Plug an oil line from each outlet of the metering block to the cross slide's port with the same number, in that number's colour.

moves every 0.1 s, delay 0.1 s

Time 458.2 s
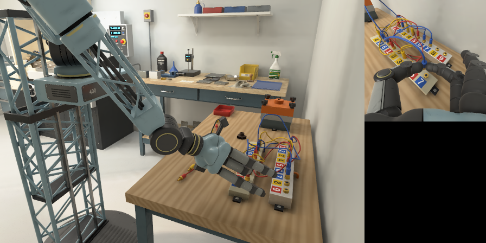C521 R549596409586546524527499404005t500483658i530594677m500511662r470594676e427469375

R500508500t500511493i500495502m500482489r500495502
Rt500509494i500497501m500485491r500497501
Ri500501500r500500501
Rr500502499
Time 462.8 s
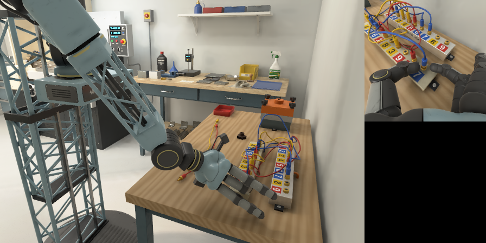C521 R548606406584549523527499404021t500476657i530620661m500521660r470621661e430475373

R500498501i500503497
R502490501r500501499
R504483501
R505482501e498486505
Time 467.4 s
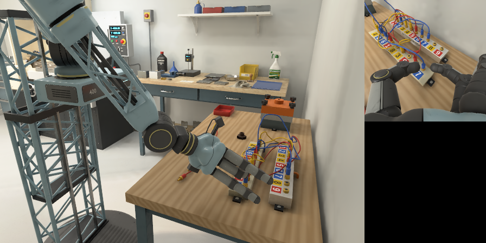C521 R544594404584550523527498404022t500476658i530625657m500522660r470619662e422464376

Rr500505496
Rt500499500m500501500
hold
R497497500
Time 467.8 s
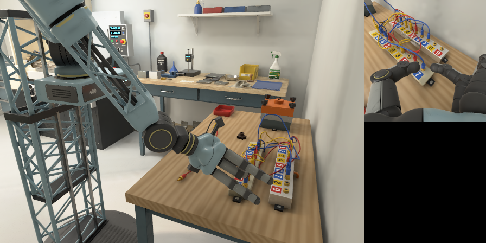C521 R544594404584550523527498404023t500476658i530625657m500522660r470624658e422464376

R492490498
R488482497
R485476497500501500500
R485473499500502501500
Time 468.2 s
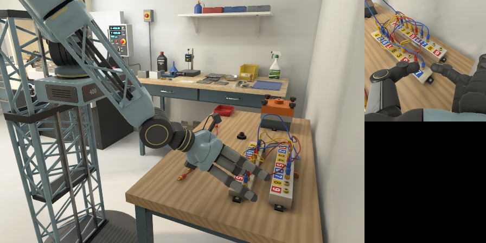C521 R541590404584550522527498404024t500475658i530625657m500523660r470625657e419459378

R488471503499504503500e491464520
R493475509499506504500
R497483517499506504500
R501491523499506505500
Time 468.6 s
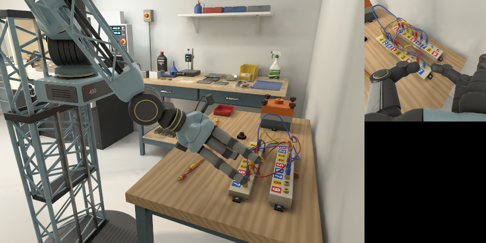C521 R535577406583554516520498402024t500475658i530625657m500523660r470625657e418441389

R503497528498507506500e538469536
R503499531498508506500e539473537
R503500530499509506500e538476538
R503501527499509507500e537478540
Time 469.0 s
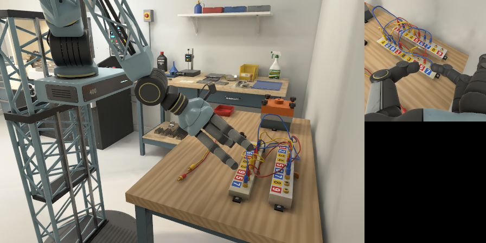C521 R536576416580559507511497401024t500475658i530625657m500523660r470625657e429431400

R504501526499509507500e536479542
R503501523499508506500e533482541
R501501516499506505500e526486535
R501501510499504503500e521489530
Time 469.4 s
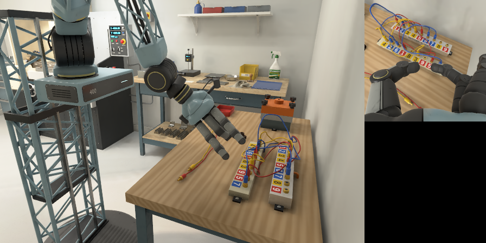C521 R537576428574567496497497400024t500475658i530625657m500523660r470625657e446422420

R501500507500503502500e518490529
R501501508500502503500e519491532
R501501508499503503500e521491536
R501500508499503502500e521491538
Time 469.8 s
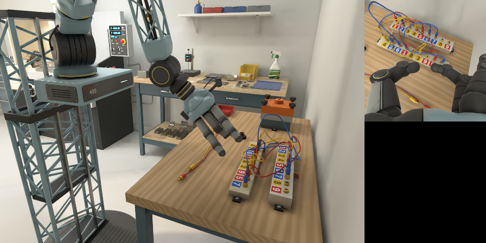C521 R538577431571570493493497400024t500475658i530625657m500523660r470625657e454418434

R501499507500503502500e519492538
R501500507500503503500e518493538
R501501508499503503500e517495538
R502499508499504502500e515496539
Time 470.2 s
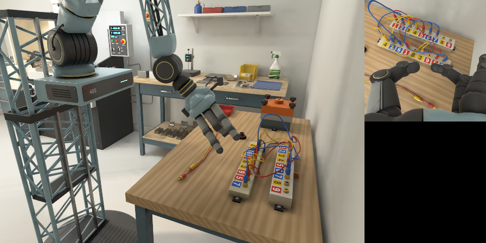C521 R538577434569572490489496401024t500475658i530625657m500523660r470625657e462415449

R501499508500504502500e514497539
R501500508500503503500e513498538
R502500507499503503500e512499538
R502500507499504502500e511499537
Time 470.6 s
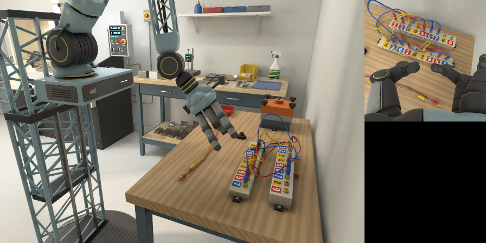C521 R538577437566574487485496401024t500475658i530625657m500523660r470625657e466414461

R501500508500504502500e509500535
R500500508500504503500e508501535
R501500508500504503500e507501533
R501501508500503502500e506502531
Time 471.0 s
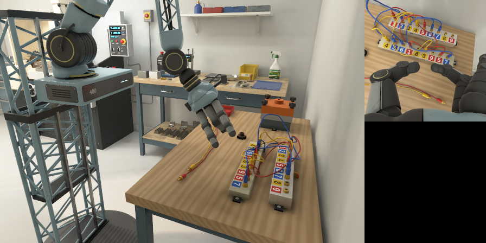C521 R539577440563576484480496402024t500475658i530625657m500523660r470625657e470414476

R501501508500503502500e505503530
R501500509500504503500e503502533
R502499512500506504500e502502537
R502500514500506504500e501503538
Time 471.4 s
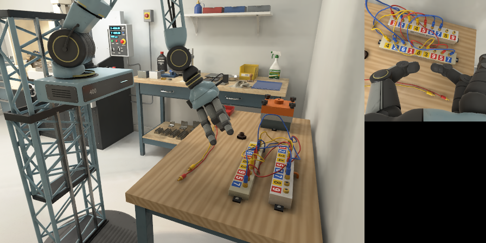C521 R540577445559579481474496404024t500475658i530625657m500523660r470625657e472415493

R503500514500506504500e500504537
R503500514500507504500e499503533
R503500518501509506500e497503534
R503501525502512508500e494503536
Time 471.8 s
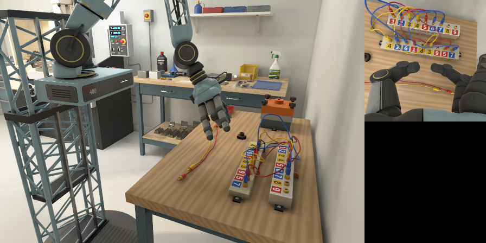C521 R540577451551582476465495407024t500475658i530625657m500523660r470625657e471416507

R505501530503514509500e493503530
R505502531504515510500
R506502531504515510500
R506501531505515509500e501498492
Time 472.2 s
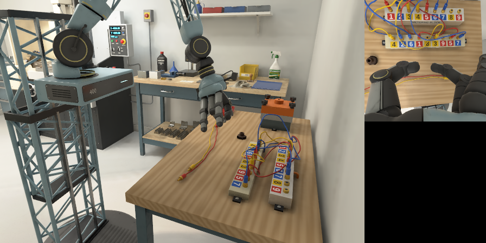C521 R542578464534590471446493416024t500475658i530625657m500523660r470625657e468417516

R505502531506515509500e504498479
R505501529506515509500e508499473
R505502529507515509500e510501470
R506502530508515508500e513504468
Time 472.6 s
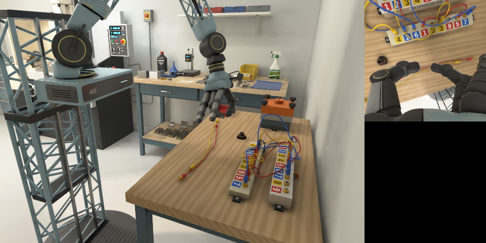C521 R544579477515595473429491430024t500475658i530625657m500523660r470625657e471416508

R506503530509515508500e514506468
R505502529509515507500e515507468
R505503529509515506500e515509466
R505503529510515506500e516511463
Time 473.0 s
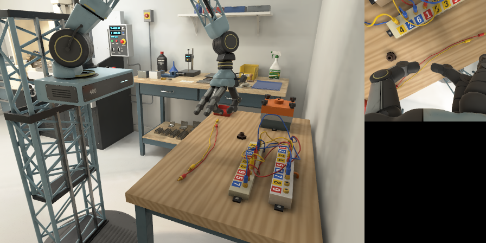C521 R545580489501598481417490445024t500475658i530625657m500523660r470625657e476419499

R505504528510516506500e516513460
R505504528510516505500e516515459
R505504530511515504500e515516459
R505504530511515503500e514517459
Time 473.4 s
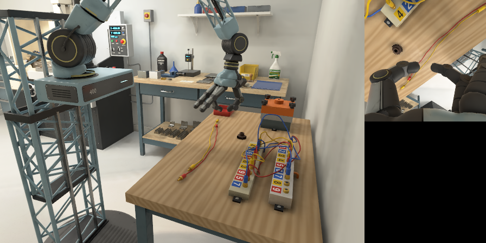C521 R547581502490599494407488465024t500475658i530625657m500523660r470625657e483424485

R504505530511516503500e513519460
R505505531512516503500e512520462
R505505532512515502500e511520465
R505507533512515501500e511521467
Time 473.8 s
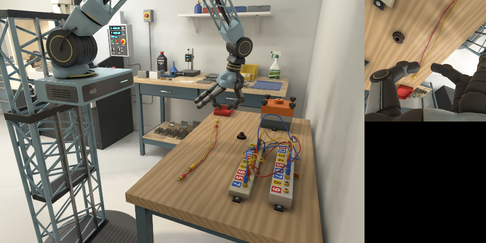C521 R548583516485598512402487485024t500475658i530625657m500523660r470625657e488431470

R505508534512516500500e511523468
R504509535512516500500e510525469
R504510536511516499500e511527470
R505511539511516499500e512529472
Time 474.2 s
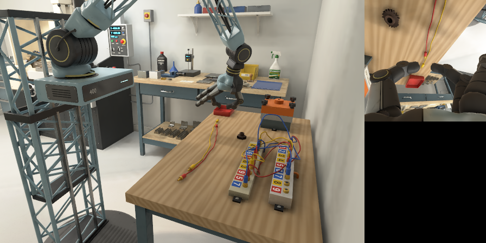C521 R550586531488595530401486506024t500475658i530625657m500523660r470625657e493441458

R505513541512516498500e514532476
R504516541511515497500e515533482
R504516539509513497500e515531491
R504516534508510497500e514527498
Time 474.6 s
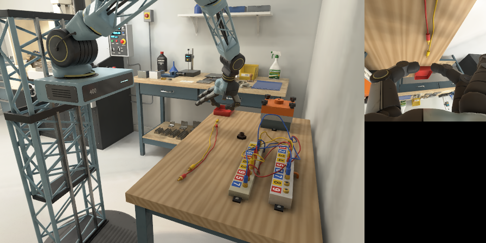C521 R552593551500589546406485529024t500475658i530625657m500523660r470625657e501456450

R503517527506507498500e512522501
R502516518504505498500e510518502
R501512511e507514501
R500506504502501499500e503507499
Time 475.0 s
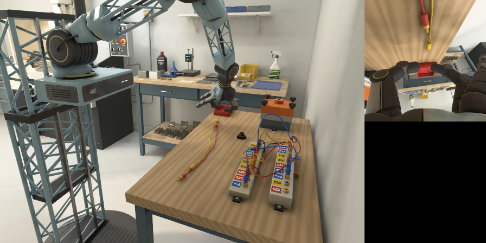C521 R554599561506586551408484537024t500475658i530625657m500523660r470625657e505463452

Re501502499
hold
hold
R500500500
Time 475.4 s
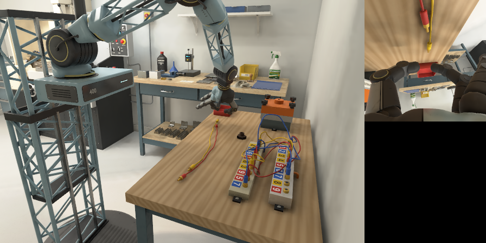C521 R554601562507585553409484537024t500475658i530625657m500523660r470625657e506465451

hold
R498502501
R495506501
R493511502
R491514502
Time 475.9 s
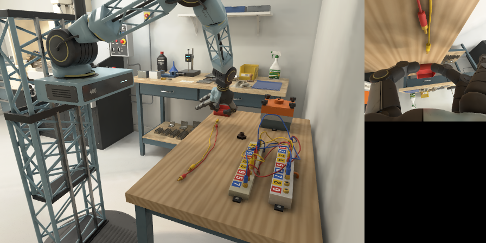C521 R552604563507585553409484537024t500475658i530625657m500523660r470625657e507465453

R491515502500501500500
R492516502
R494517501
R496516501
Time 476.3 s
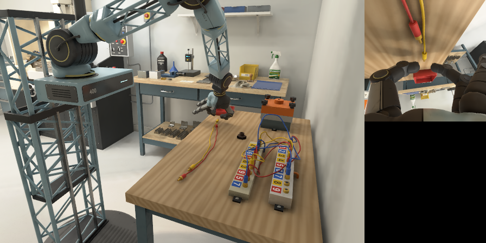C521 R549611563508585553409484538024t500475658i530625657m500523660r470625657e509468456

R498513500
R499510500
R500508500
R500506500
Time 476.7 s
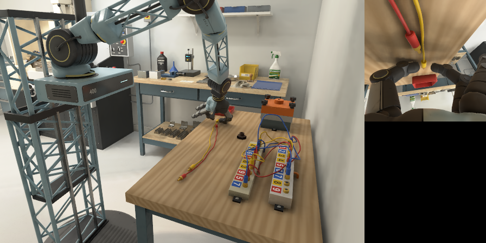C521 R548615564508585553409484538024t500476657i530625657m500523660r470625657e510470458

hold
R499504499
hold
Rt500498502
hold
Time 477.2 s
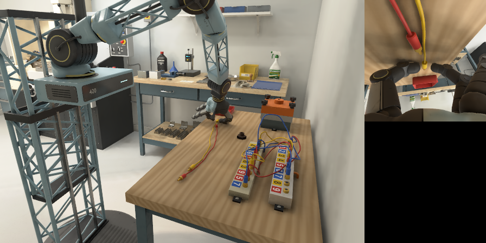C521 R548616564508585553409485538023t500476656i530625657m500523660r470625657e510470459

Rt500501502m500497500
Rt500503502m500495500
Rm500495500
Rt500503501m500495500
Rt500502501m500495500
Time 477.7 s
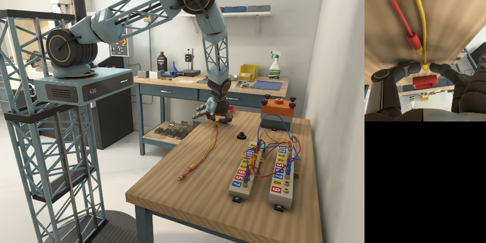C521 R549616563508585553409485538016t500479657i530625657m500518660r470625657e510470458

R498503501t500502501m500495500
Rt500502501m500495500
Rt500503501m500495500
Rt500503501m500495500
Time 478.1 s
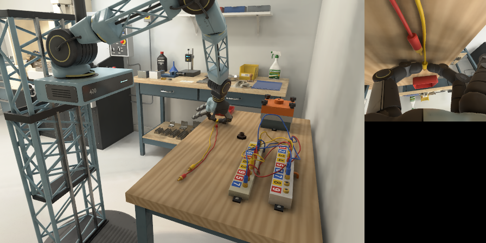C521 R549616563508585552409485538008t500482657i530625657m500513660r470625657e510470458

Rt500498501m500499500
Rt500504498i500497503m500490494r500497503
Rt500510494i500493506m500481487r500493506
Rt500516491i500493506m500474481r500493506
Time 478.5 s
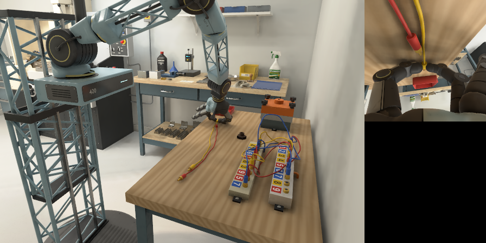C521 R548616563508585553409485538006t500482656i530622659m500511660r470622659e510470458

Ri500492506r500492506
Rt500517491i500492506m500472481r500492506
Ri500492506r500492506
Ri500492505m500472480r500492505
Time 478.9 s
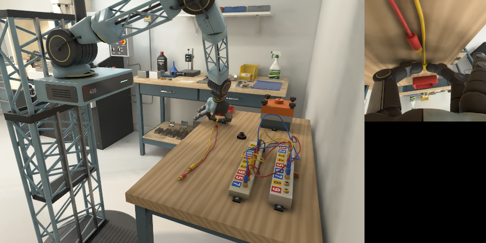C521 R548616563508585553409485538006t500482657i530614666m500511660r470614666e510470458

Rt500517490i500492505r500492505
Ri500492505r500492505
R499501501i500492505r500492505
R499498501i500492504r500493504
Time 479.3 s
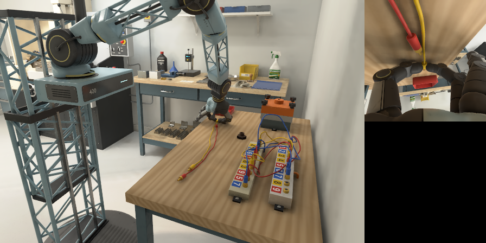C521 R548616563508585553409485538006t500482657i530605672m500511661r470605672e510470458

R499494501
R500490500t500516490i500496502m500474481
R500487499t500513492i500494502m500478485r500497501
R500485500t500510495i500493503m500484490r500495502
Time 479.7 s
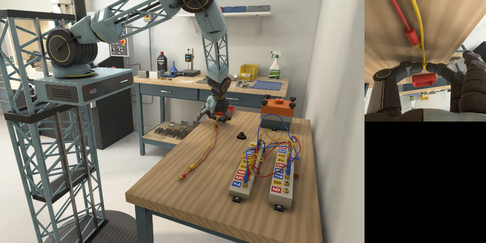C521 R548613563508585553409484538005t500482658i530597675m500511661r470599675e510469457

R500483500t500508496i500495502m500486492
R500483500i500499501r500497501
R500486500t500508495i500501500m500487492
R500493500
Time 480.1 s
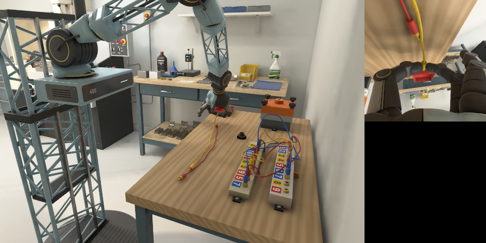C521 R548605563508585553409485538005t500482658i530593677m500510660r470594677e507464455

R500498500
Ri500501499
hold
hold
R500492500498500501500
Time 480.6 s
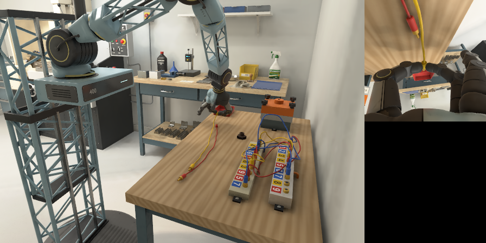C521 R548605563508585553409484538005t500482658i530593677m500511660r470593677e506464455

R500482500496499501500
R499473501494497502500t500510494i500501500m500486491r500501499
R498468501492496503500t500509495m500487493
R498462500489494503500t500510494m500486491
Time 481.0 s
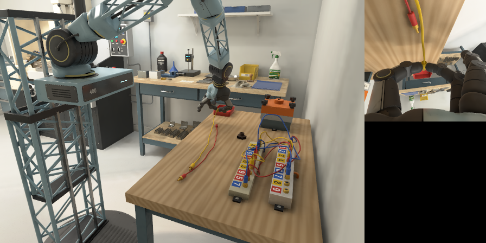C521 R548598563505587548408485537005t500482658i530594676m500511660r470593677e504458457

R497457501487491503500t500511493m500483490e486468522
R496455502485490503500t500513492m500481488e485468526
R495455502484489502500t500515490m500478485
R495457502484489502500t500516489m500476483
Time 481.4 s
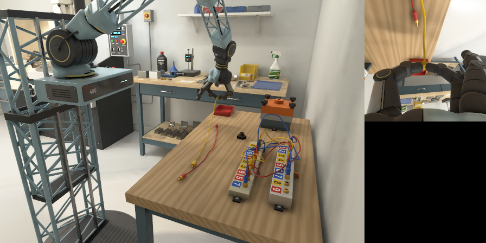C521 R546578563496596529405488528005t500482658i530595676m500511661r470594676e496442467

R495459501484489502500t500518488m500473481
R494461501484489501500
R494462501484488500500t500519488m500472481
R493462501485488499500t500519487
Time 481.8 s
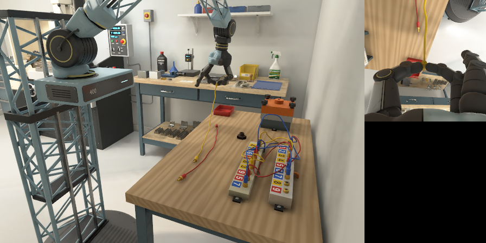C521 R544563563492599509402491516005t500482658i530595676m500511661r470594676e492435476

R493462501485489499500
R494462501484489498500
R493462501484489498500
R492461501484489497500
